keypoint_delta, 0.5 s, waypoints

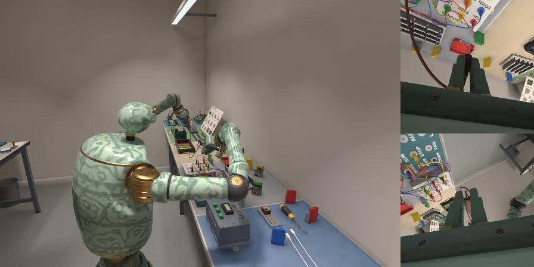R 21 425 1113, -53 65 54, -84 -36 -40, 11. L -82 390 1492, 41 88 24, -49 -1 87, 10. Base. Camera 730, 0 28 96, 100 1 0

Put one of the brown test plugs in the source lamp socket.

R501511499490496496509504505 L502542500505500490495500508 B500500500
